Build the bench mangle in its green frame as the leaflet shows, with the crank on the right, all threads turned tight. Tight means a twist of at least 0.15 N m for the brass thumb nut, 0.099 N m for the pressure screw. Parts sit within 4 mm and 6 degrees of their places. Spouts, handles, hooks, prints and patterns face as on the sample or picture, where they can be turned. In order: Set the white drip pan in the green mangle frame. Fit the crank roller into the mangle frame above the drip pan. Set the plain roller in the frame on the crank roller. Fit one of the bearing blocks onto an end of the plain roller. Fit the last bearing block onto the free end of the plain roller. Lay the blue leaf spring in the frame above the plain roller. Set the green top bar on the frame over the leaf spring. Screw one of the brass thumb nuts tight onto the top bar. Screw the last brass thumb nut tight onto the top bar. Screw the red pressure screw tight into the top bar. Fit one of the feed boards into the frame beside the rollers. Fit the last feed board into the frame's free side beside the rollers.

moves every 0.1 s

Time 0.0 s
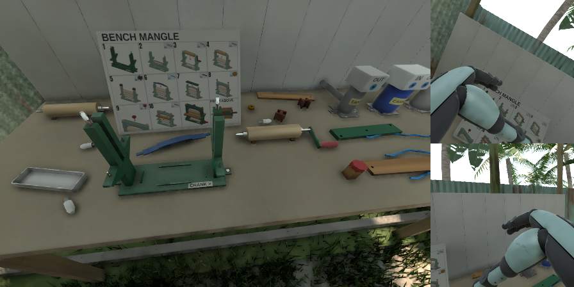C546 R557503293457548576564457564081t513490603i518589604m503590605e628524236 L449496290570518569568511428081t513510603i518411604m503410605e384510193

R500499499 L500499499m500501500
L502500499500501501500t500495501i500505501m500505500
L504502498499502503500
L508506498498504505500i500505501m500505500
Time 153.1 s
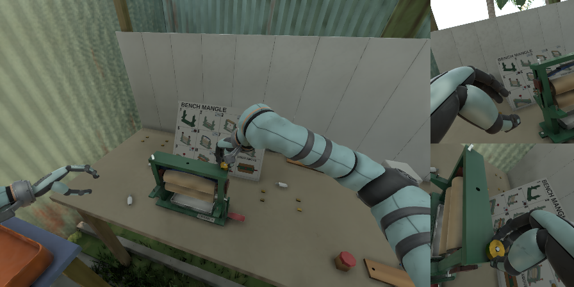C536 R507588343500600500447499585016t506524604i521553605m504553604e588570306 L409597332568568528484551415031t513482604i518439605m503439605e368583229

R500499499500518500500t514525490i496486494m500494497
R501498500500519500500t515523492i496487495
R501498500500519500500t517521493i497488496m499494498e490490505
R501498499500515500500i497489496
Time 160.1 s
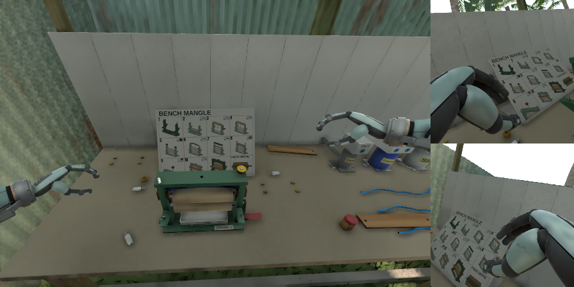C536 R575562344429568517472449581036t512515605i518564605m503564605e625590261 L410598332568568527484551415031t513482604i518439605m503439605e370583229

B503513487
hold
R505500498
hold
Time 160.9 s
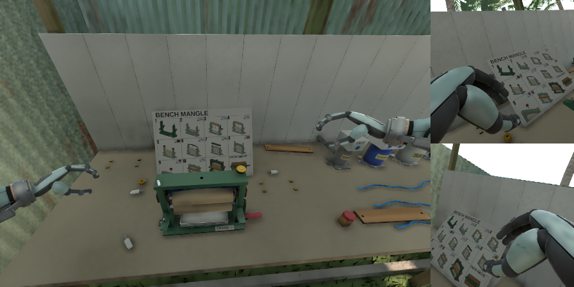C536 R574562344429568517472449582036t512515605i518564605m503564605e624589262 L409598332568568527484550415031t513482604i518439605m503439605e368583229

hold
L502498499t500502500i500499500m500499500
L501501504500500501500t500505500i500495500m500495500
L501505510499501503500
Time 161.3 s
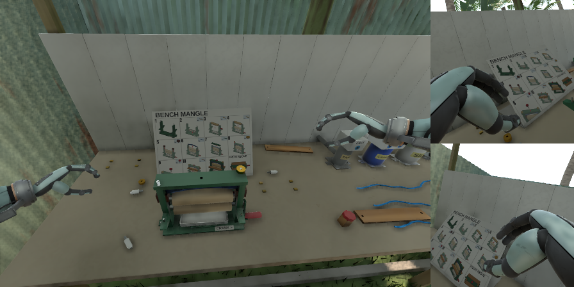C536 R574562344429568517472449581036t512515605i518564605m503564605e623589262 L409598333568568527484550415032t513483604i518438605m503439605e368584230

L502509518499502506500
L504513523498503508500
L506516527496504512500
L508519529495504516500
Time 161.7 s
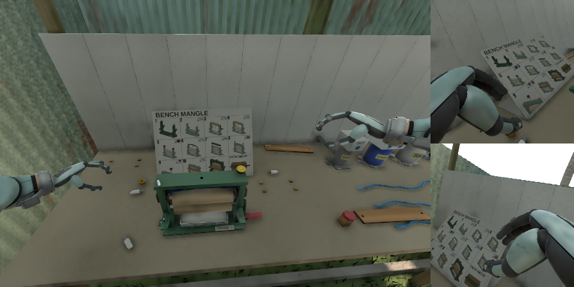C536 R574562344429568517472449582036t512515605i518564605m503564605e623589262 L411605343560577521473544414040t513487604i518434605m503434605e370583242

L510523532494503520500
L512526535492503523500
L512528538492502524500
L512528540493500523500
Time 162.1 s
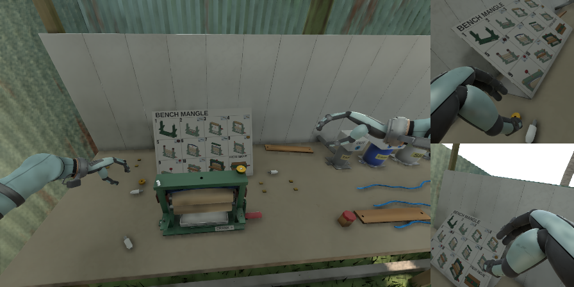C536 R574562344429568517472449582036t512515605i518564605m503564605e623589261 L415617358533594509458523412040t513487604i518434605m503434605e377580263

L512526538494499521500
L511524532496498518500
L508523523498498514500
L505522515498498510500
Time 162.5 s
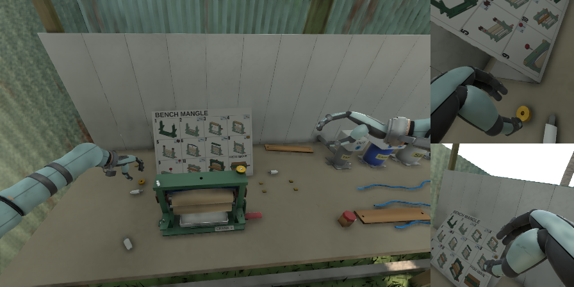C536 R574562344429568517472449582036t512515605i518564605m503564605e623589261 L418629372507600502455505411040t513487604i518434605m503434605e390580280

L503517508499498507500
L501512503500499505500
L501506501
hold
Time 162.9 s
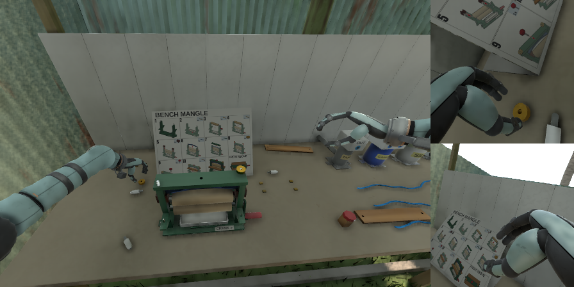C536 R574562344429568517472449582036t512515605i518564605m503564605e623589261 L419636375500600500456500410040t513487604i518434605m503434605e395582284

hold
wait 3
L499498499
L498498499
hold
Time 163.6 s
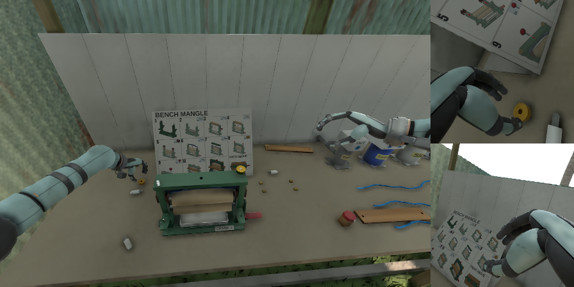C536 R574562344429568517472449582036t512515605i518564605m503564605e623589261 L419635376500600501456500410040t513487604i518434605m503434605e395582284

hold
hold
L500503498
L500508498
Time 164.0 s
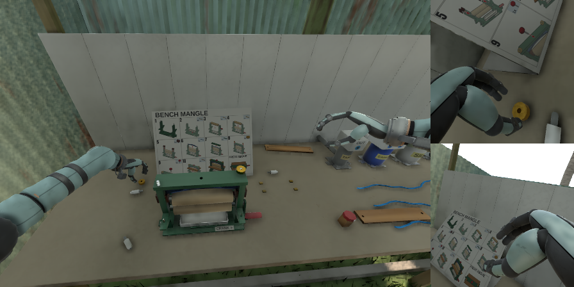C536 R574562344429568517472449582036t512515605i518564605m503564605e623589261 L419637375500600501456500410040t513487604i518434605m503434605e395582284

L500512498
L500515497499500499500
L500513497
L500508498
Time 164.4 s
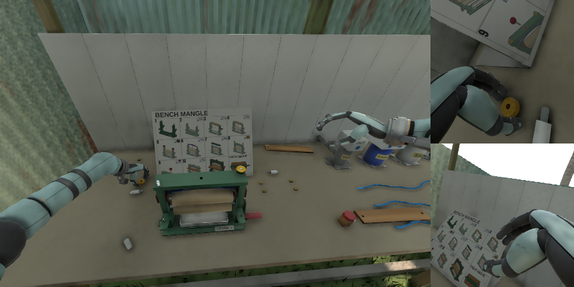C536 R574562344429568517472449582036t512515605i518564605m503564605e623589261 L419643375501600500456500410040t513487604i518434605m503434605e397585284

L500503498
hold
hold
Lt500497500i500502500m500503500
Lt500492500i500508500m500508500
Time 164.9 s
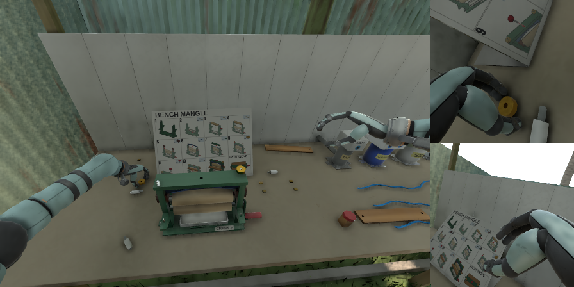C536 R574562344429568517472449582036t512515605i518564605m503564605e623589261 L419644375500600500456500410038t513486604i518435605m503435605e398586284

Lt500489500i500512500m500512500
Lt500499500i500501500m501500500
Lt500494499i500503499m500501499
Lt500502500i500503500m500503500
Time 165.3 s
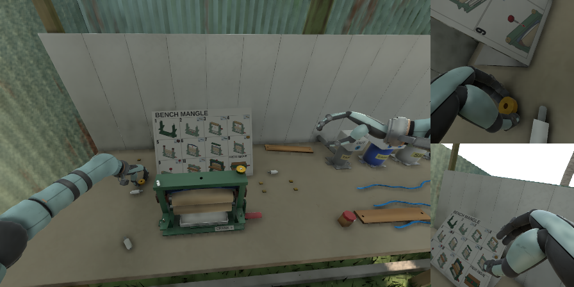C536 R574562344429568517472449582036t512515605i518564605m503564605e623589261 L419644375500600500456500410026t513479604i518441605m503440605e398586284

Lt500502500i500503500m500505500
Li500503501
Lt500499500i500499500m501500500
Lt501492499i500503499m500501499
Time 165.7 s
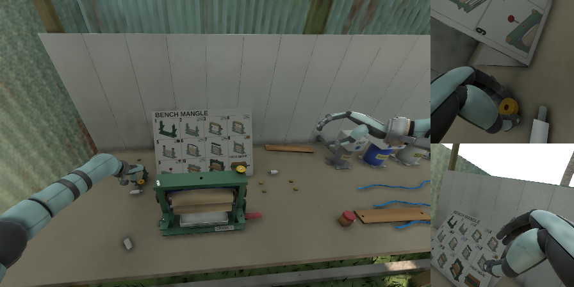C536 R574562344429568517472449582036t512515605i518564605m503564605e623589261 L419644375500600500456500410024t513481604i518444605m504444605e398586284

Lt501485497i499507498m500504498
Lt501484496i499509497m500505498
Lm500506498
Li500509497
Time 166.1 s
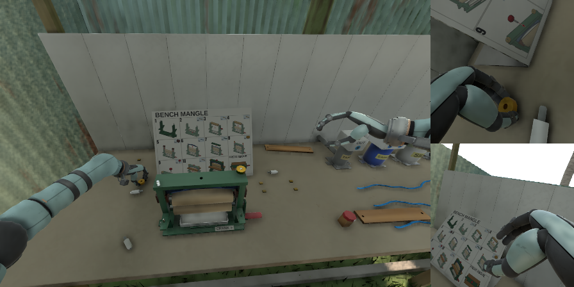C536 R574562344429568517472449582036t512515605i518564605m503564605e623589261 L419644375500600500456500410020t513477604i517445604m503445605e398586283

Li500509498
hold
hold
L500491499
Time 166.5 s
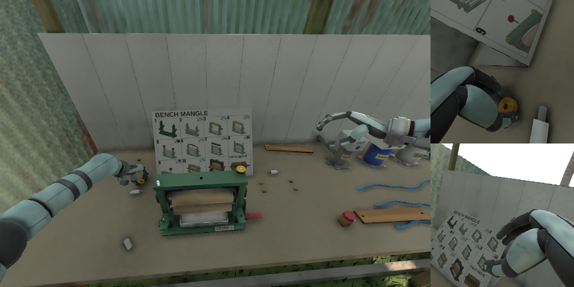C536 R574562344429568517472449582036t512515605i518564605m503564605e623589261 L419643375500600500456500410020t513477604i518446605m503445605e398586283

L500482498
L504474495500503501500
L509468491500507501500
L517461485500509501500e486481496
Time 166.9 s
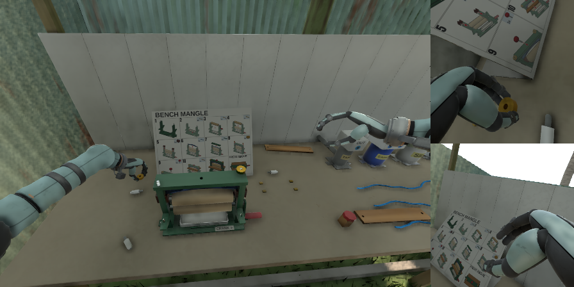C536 R574562344429568517472449582036t512515605i518564605m503564605e623589261 L422632372499600500451500413020t513477604i518446605m503445605e394581282

L522455479500510501500e484477495
L525453475499511501500
L525453473499511501500
L523452473499511501500
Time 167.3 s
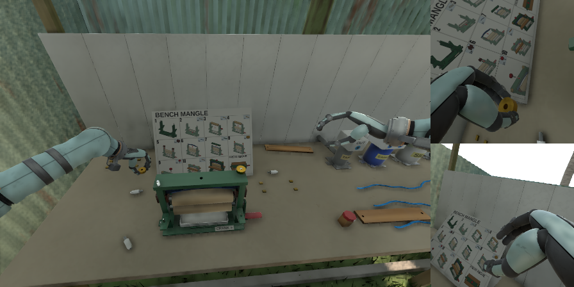C536 R574562344428568517472449581036t512515605i518564605m503564605e623589261 L433612362496600500437498422020t513477604i518446605m503445605e386571279

L522452472499511500500
L520453469499511499500
L519454466500511499500
L522458463500511499500t500486496
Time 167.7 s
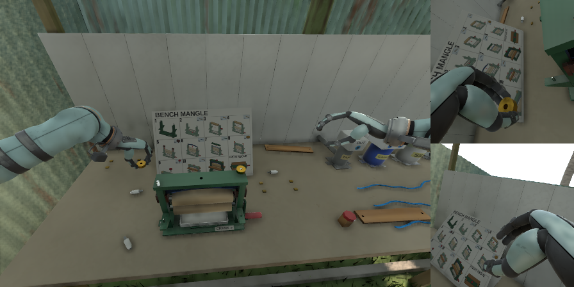C536 R574562344428568517472449582036t512515605i518564605m503564605e623589261 L442592348496600501426498433020t513477604i518446605m503445605e382561276

L526464461499510499500
L530470461498507498500
L534477462498505498500
L533485465499504498500
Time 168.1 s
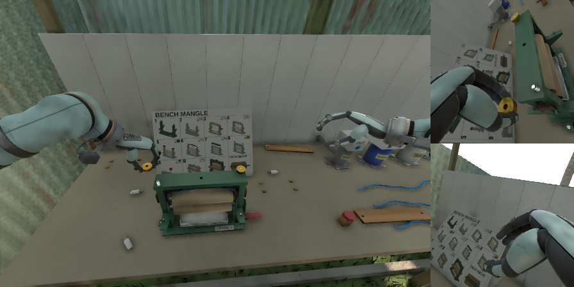C536 R574562344429568517472449582036t512515605i518564605m503564605e623589261 L455581332498600501419499441020t513477604i518446605m503445605e381554275

L528493472499503497500
L517502483499502498500
L507508492
L501506496499501499500
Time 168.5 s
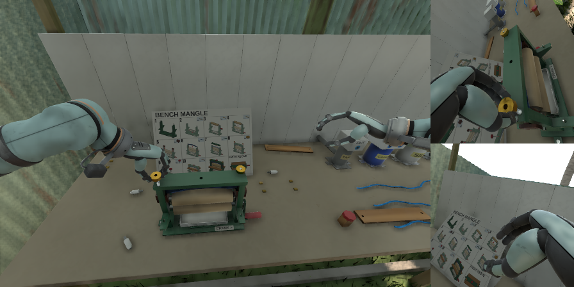C536 R574562344428568517472449582036t512515605i518564605m503564605e623589261 L462583326500600500418500443020t513477604i518446605m503445605e381553276

hold
hold
L500498499
hold
L500500500
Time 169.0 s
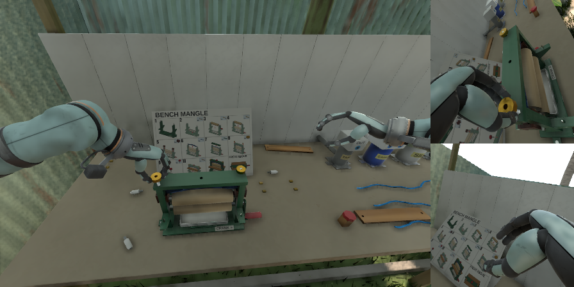C536 R574562344429568517472449582036t512515605i518564605m503564605e623589261 L462583325500600499418500443020t513477604i518446605m503445605e381554275

L500502500
L500504499
L499506499
L499506499
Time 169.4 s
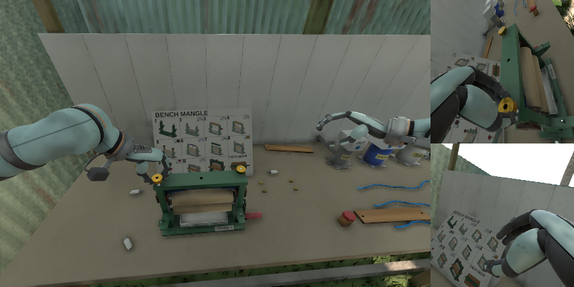C536 R574562344429568517472449582036t512515605i518564605m503564605e623589261 L462585326500600499418500443020t513477604i518446605m503445605e381555276

L499505499
L500502499
L500500499
hold
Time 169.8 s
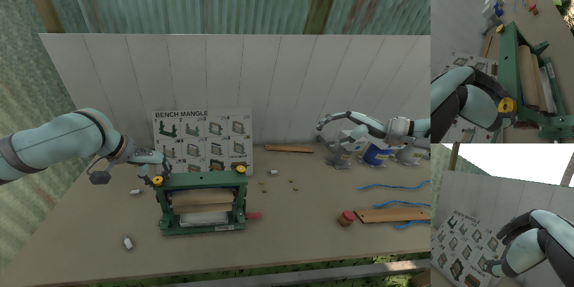C536 R574562344429568517472449581036t512515605i518564605m503564605e623589261 L462587326500600499418500443020t513478604i518446605m503445605e381556276

hold
Lt500489497i499506498m501504499
Lt500496499i500502499m500501499
Lt500501500i500499500m500499500
Lt500501500i500499500m500498500
L500499497t500501500i500498500m500498500
L505498490501500500500i500499500
L511497485
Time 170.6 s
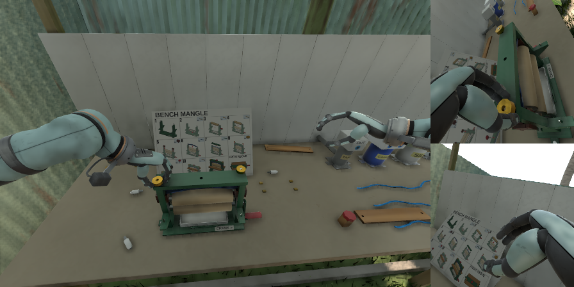C536 R574562344429568517472449582036t512515605i518564605m503564605e623589261 L463587324500600500418500443024t512480604i518444605m503442605e381556275

L510498497t500499500
L504499514500499500500i500499500
L490499524t500500501i500498500m500499500
L476499527500499500500t498499500
